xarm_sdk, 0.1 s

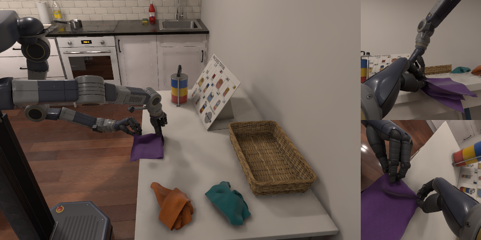R 579 108 873, 18 -29 -94, 1 96 -29, 0, tips 17 43 123, 23 58 125, 6 57 125, -10 43 56, -22 41 51. L 478 114 875, 71 -59 -37, -56 -16 -81, 0, tips 14 -39 125, 22 -49 125, 7 -50 126, -10 -43 56, -22 -42 51. Base. Camera 604 -872 1604, 7 83 -55, 100 -8 0
right.set_servo_cartesian([578.9, 108.4, 873.5, -162.7, 10.0, -177.3])
right.set_gripper_position(0)
right.move_thumb(16.6, 42.8, 122.5)
right.move_index(23.4, 57.7, 125.1)
right.move_middle(6.4, 56.8, 124.7)
right.move_ring(-10.0, 42.6, 56.3)
right.move_little(-21.7, 41.5, 51.2)
left.set_servo_cartesian([477.5, 114.2, 875.4, -114.6, -26.4, -118.1])
left.set_gripper_position(0)
left.move_thumb(14.3, -38.6, 125.2)
left.move_index(22.3, -49.3, 125.4)
left.move_middle(6.8, -50.3, 125.7)
left.move_ring(-10.4, -42.7, 56.0)
left.move_little(-22.1, -42.0, 51.0)
base.move(0.0, 0.0, 0.0)

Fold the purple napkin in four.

right.set_servo_cartesian([579.7, 107.0, 877.8, -162.2, 10.3, -176.9])
right.move_thumb(17.6, 56.3, 117.1)
right.move_index(22.2, 49.1, 121.8)
right.move_middle(5.4, 50.4, 121.2)
right.move_ring(-10.2, 42.8, 56.1)
right.move_little(-21.1, 40.7, 51.9)
left.set_servo_cartesian([477.4, 111.1, 880.8, -111.2, -31.9, -119.8])
left.move_thumb(17.0, -63.2, 115.0)
left.move_index(20.0, -38.0, 120.5)
left.move_middle(5.5, -39.1, 119.6)
left.move_ring(-10.6, -43.0, 55.8)
left.move_little(-21.6, -42.1, 51.0)
base.move(-0.2, 0.0, 0.0)
